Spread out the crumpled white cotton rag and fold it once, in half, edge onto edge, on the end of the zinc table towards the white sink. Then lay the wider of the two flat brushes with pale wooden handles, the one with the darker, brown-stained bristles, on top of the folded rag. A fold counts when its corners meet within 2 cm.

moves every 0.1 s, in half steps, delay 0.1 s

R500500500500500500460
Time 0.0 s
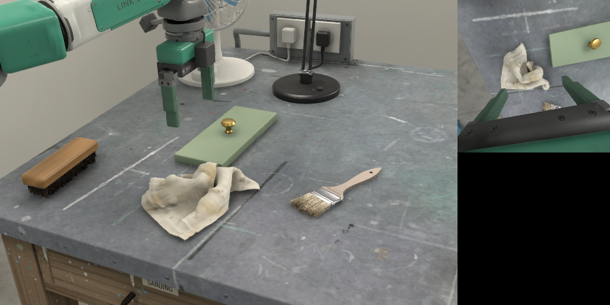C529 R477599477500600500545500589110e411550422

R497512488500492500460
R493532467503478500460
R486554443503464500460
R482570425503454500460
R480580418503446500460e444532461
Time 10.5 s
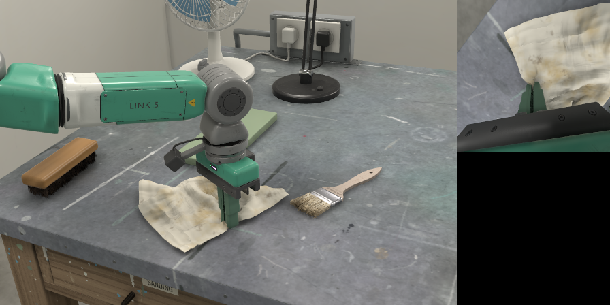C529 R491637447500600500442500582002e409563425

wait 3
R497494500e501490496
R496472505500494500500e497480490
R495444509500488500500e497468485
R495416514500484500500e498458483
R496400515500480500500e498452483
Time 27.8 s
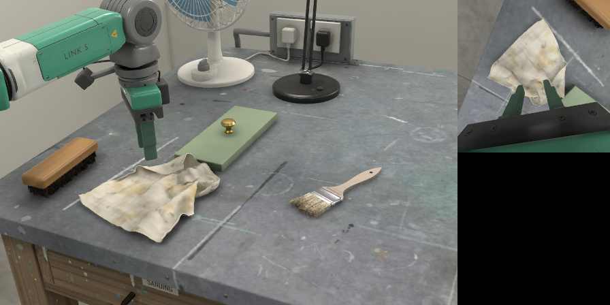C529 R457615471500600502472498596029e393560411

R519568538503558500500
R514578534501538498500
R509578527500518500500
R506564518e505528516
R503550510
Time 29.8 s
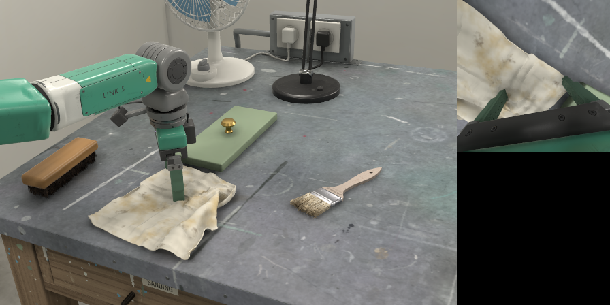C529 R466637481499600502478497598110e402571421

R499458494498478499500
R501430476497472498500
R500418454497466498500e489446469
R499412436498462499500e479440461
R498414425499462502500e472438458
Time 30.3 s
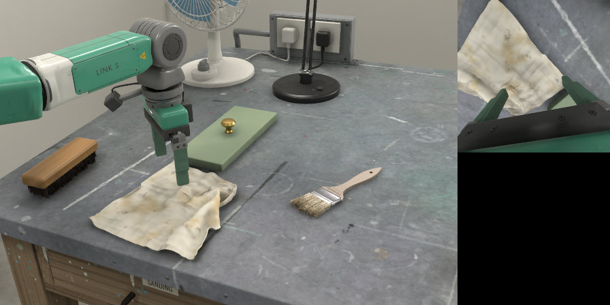C529 R465624475501600500456500590110e402564418

R498424425499464502500e470450464
R500432432500468500500e469456468
R499450449500476500500e479466478
R499466466500486500500
R499484484499492502500
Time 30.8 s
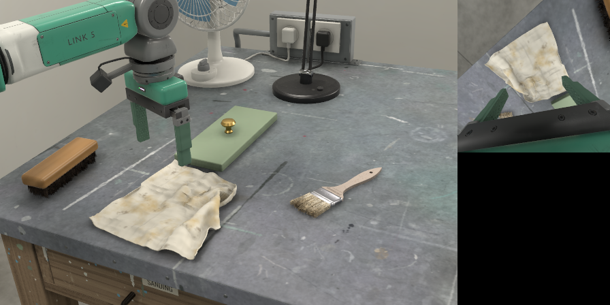C529 R465608460500600500435500576110e395552409

R501494493
hold
hold
hold
R512516514501484498460
R526534528501464498460
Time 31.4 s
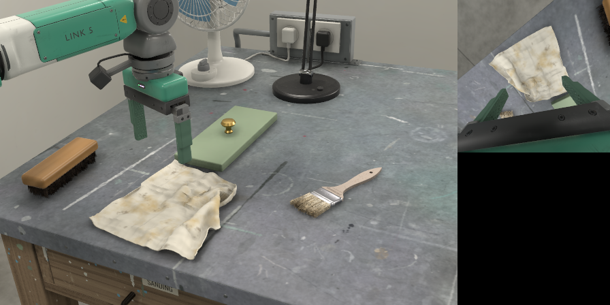C529 R465606458500600500433500574110e394550409

R542554548500446497460
R549562554498436499460
R548566552498430496460e553518546
R544564547500432497465e545516543
R537570537500448497500e535524540
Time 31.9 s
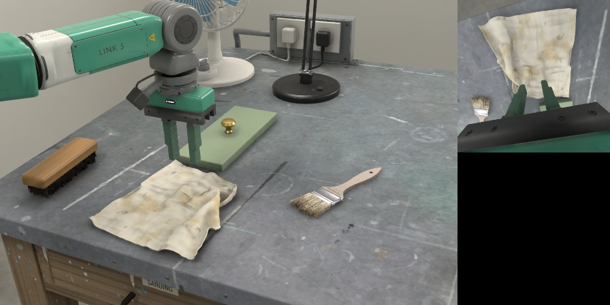C529 R474618468501600500409501541022e404555417

R534576529500470497500e527532536
R522568517500488497500
R512556507
R507540501
R504532498
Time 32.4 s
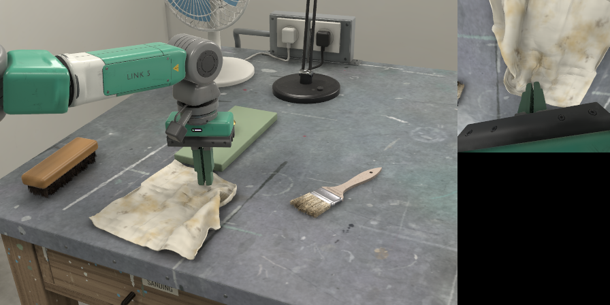C529 R481634474502600500401502516003e410561424

R503518500
hold
hold
hold
R500506503500496500540
R502506507500492500540
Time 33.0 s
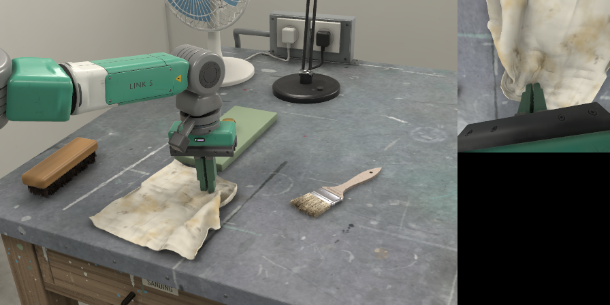C529 R481637474502600500401502517003e410563425

R504506511500490500540
R502506514500490500540
R502506514500490500540
R502506514500490500537
R503506512498492499500
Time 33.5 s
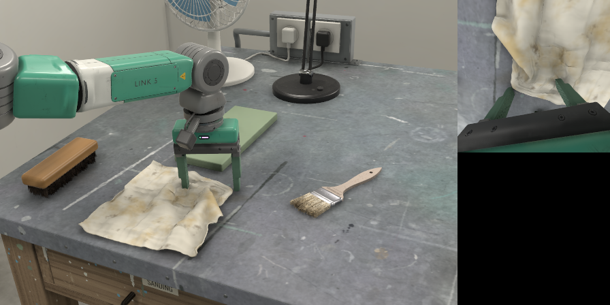C529 R483637476502600500400502509092e412563427

R501502511500494497500
R499484507501504498500
R494462501502518501500e500478490
R480438490500532503500
R463426479499542502500
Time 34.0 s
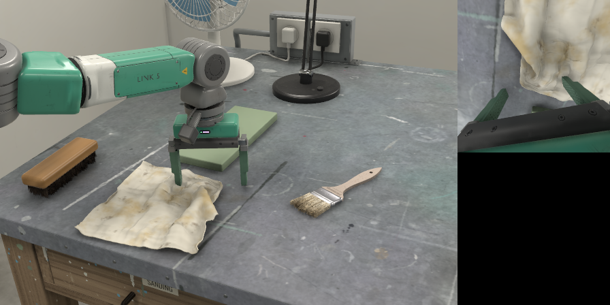C529 R483634478501600500400501509110e413561428

R440426466499548502500
R426428458502550501500
R420432453502550501500
R420434453502550501500e430476440
R426440458499546502500e436472448
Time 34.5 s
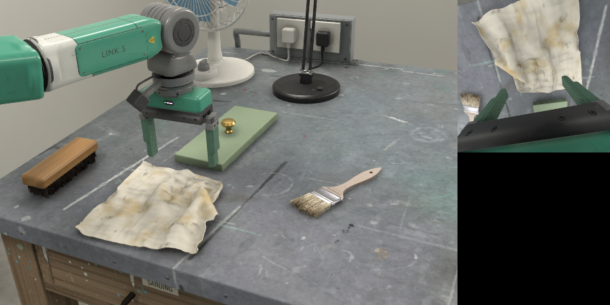C529 R469617470501600500411501546110e402555415

R435446462500540503500
R449460471500530503500
R465472480500520503500
R482486491499510502500
hold
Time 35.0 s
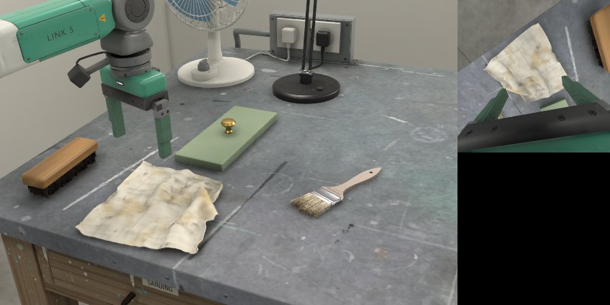C529 R456606462500600500428500570110e390551406

hold
hold
R518508506500482500460
R535516514500462500460
R554526522500444500460
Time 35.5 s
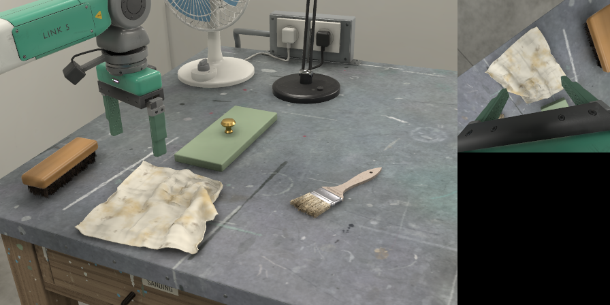C529 R455605462500600500428500569096e390551406

R560530524500434500471e551498532
R564532525500428500500
R568532527501424498500
R568532527501424498500
R568532527501426498500
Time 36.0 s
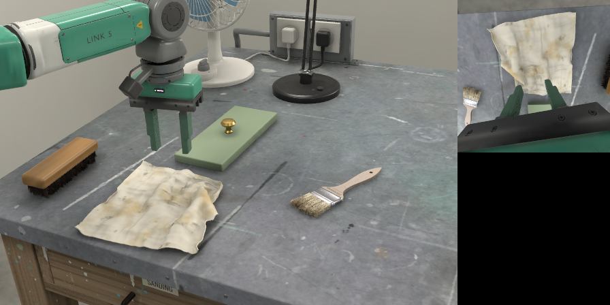C529 R469612468499600500402499522045e402551414

R564530525500428500500e548498545
R559528525501434498500
R544522519500450497500
R531516512500466497500
R516508505498482499500
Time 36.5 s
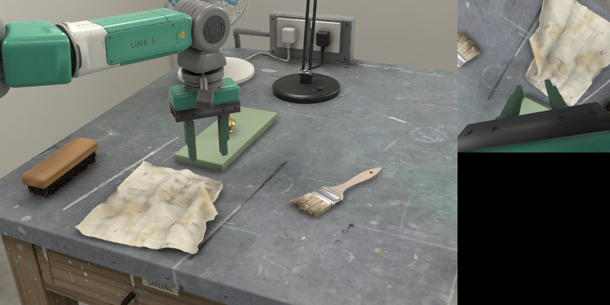C529 R484619473499600500405500468045e413552424

hold
hold
hold
R500506497500518500483
R501510493500536500500
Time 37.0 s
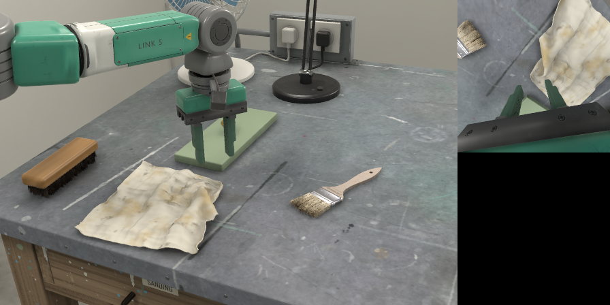C529 R486620474500600500408500460045e414553426

R501516488500556500500
R501518486500566500500e492512497
R501522486500570500500e492512497
R500526487500570500500e496514499
R501534488500562500500
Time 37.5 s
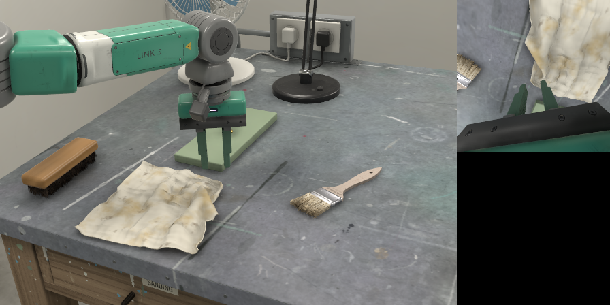C529 R486624471500600500400500502028e413555426

R501542488500550500500
R502546491500530500500
R498546496
R500540500
R500532500
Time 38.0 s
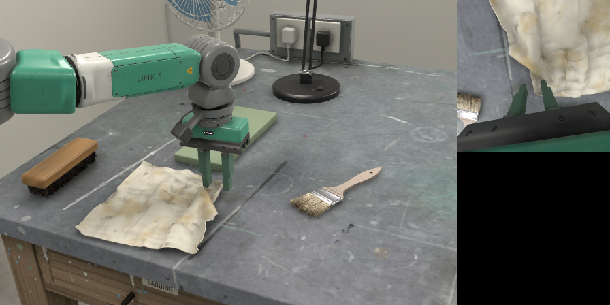C529 R486633469500600500407499537028e412561427

R500518500
R500508500
hold
hold
R500504500500500500472
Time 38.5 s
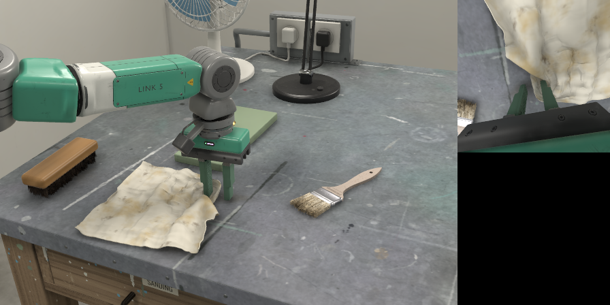C529 R486637469499600500407499536028e412564428

R500506500
hold
hold
R497504500
R499500502498496499500
R502484504498486499500
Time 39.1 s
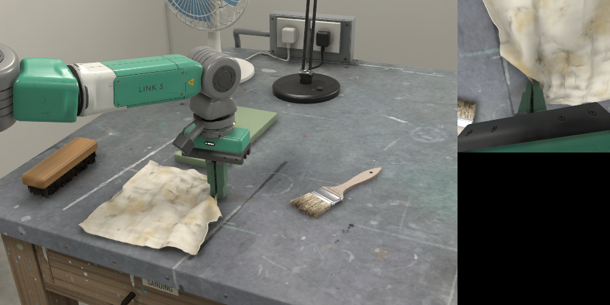C529 R486637469499600500407499537002e412564428

R508462509500476500500
R514444511501464498500e514464501
R516442512501458498500e516460502
R513452513500454500500
R510462513502454501500
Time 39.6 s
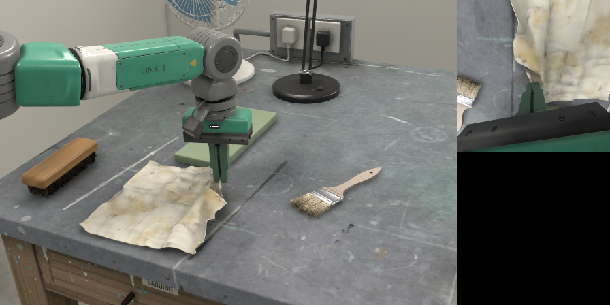C529 R488629471501600500401501516002e414558428

R510468510500454500500
R510472510500454500500
R510474510500456500500
R510476510500460500500
R506484505500474500500
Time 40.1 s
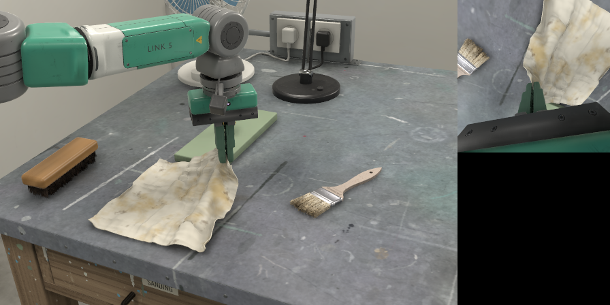C529 R491621474500600500402500478002e417554430

hold
R500500500
hold
hold
R513510500500512500500e505500509
R524520501500524500500e514504521
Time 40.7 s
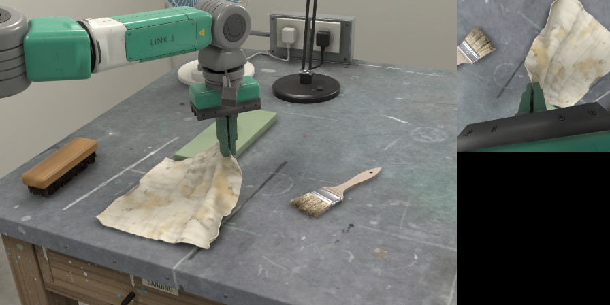C529 R491619474500600500405500467002e417553430

R536528503500534500500e523508533
R539530502500538500500
R540532501498540499500
R537532501498538499500
R537540501498534499500
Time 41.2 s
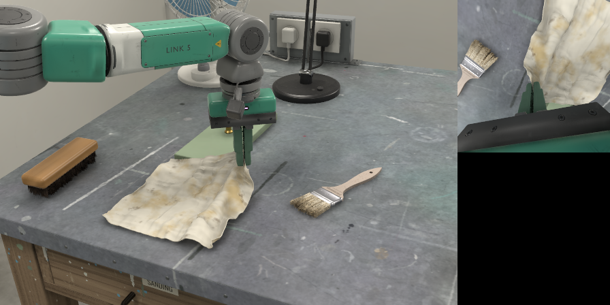C529 R498624475499600500401499489002e422555437

R538542499500530500500
R537544498500526500500
R528540499501520498500
R518526499500512497500
hold
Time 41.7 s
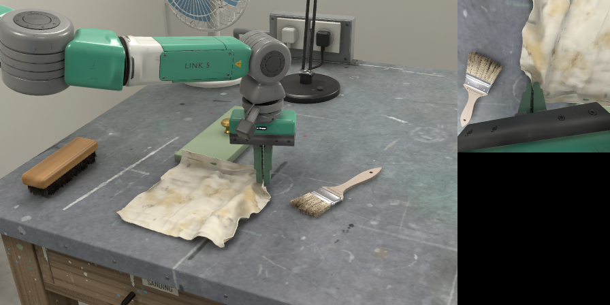C529 R507634475499600500401499516002e427560449

hold
hold
hold
R500500500500500500522
hold
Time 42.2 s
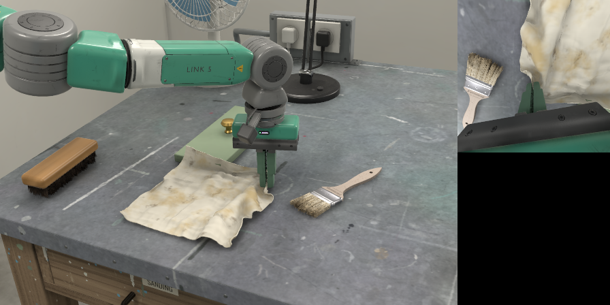C529 R508636475500600500402500518002e427560450

hold
hold
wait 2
R500494500
R500478500
R500460500
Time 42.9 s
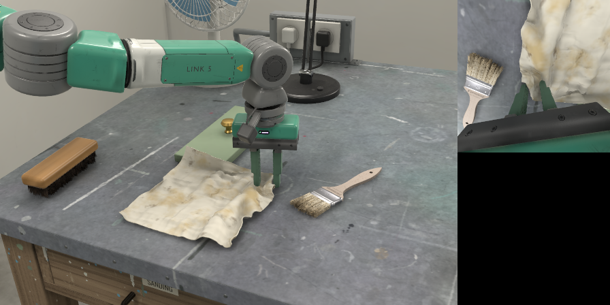C529 R508635475500600500402500518024e427560450

R500442500e504466485
R500442500
R500462500
hold
hold
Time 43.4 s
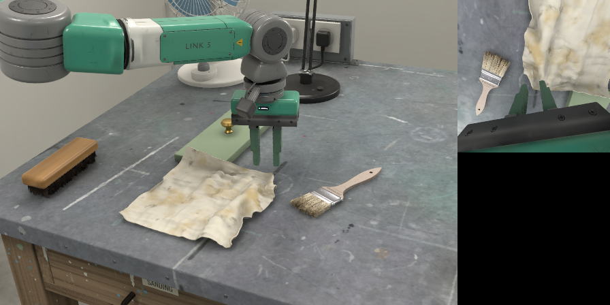C529 R508624475500600500402500519024e427554447

hold
R480490490500502500540
R455476480500504500540
R430462466500506500540
R419456465499506502540
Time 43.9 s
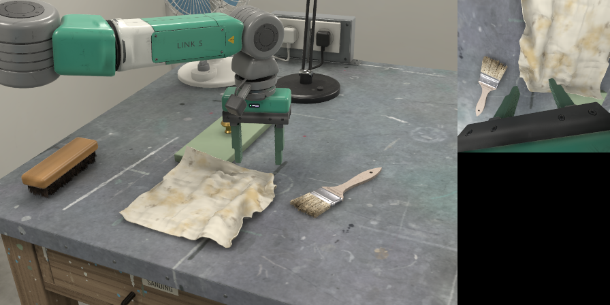C529 R503622472501600500402501520065e424554441

R413450463500506503536e437482411
R409450460500506503500e434478416
R408450459502506501500e429478419
R409452460502506501500e431478429
R417456463500506503500
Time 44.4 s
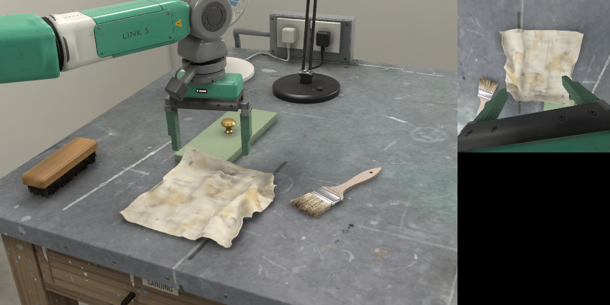C529 R482610464501600500403501525110e409550421

R429462468500506503500
R447470477
R462480483
R481490492499502502500
hold
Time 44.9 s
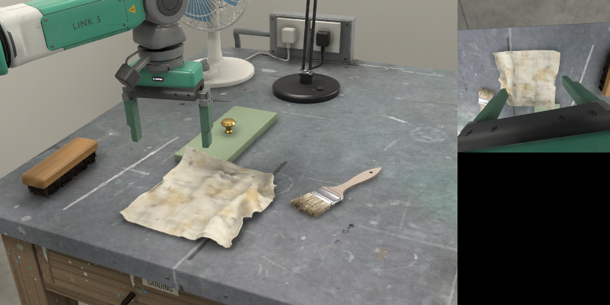C529 R469603458500600500404500528110e397547410

hold
hold
R515520507500504500460
R529542515501508498460
R546564526501512498460
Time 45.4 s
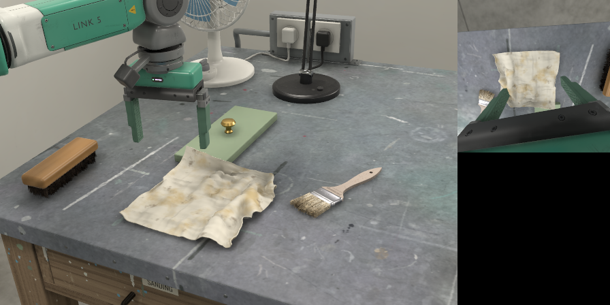C529 R470605458500600500405500530094e397547410

R554574529500512497460e545530540
R558584530498514496460
R556586526498516496462
R545586520500512497500
R536582513500508497500
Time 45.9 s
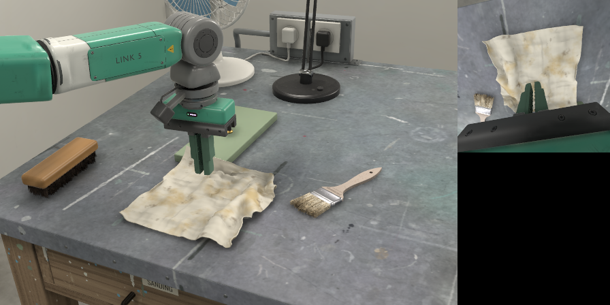C529 R482623464501600499409502541004e407555419

R524566506
R514550501
R508536499
R504528498e504504505
R501518498e505500504
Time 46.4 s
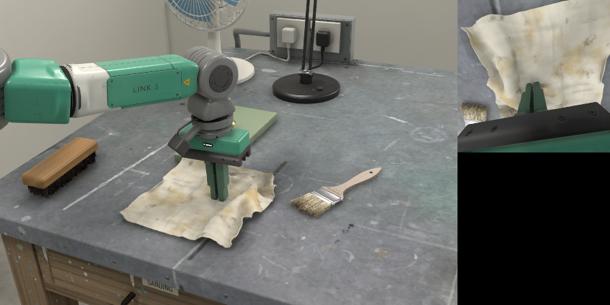C529 R487637465502600499410502543004e410563425

R500506500500500500497e502498501
hold
R498506499500500500506
hold
hold
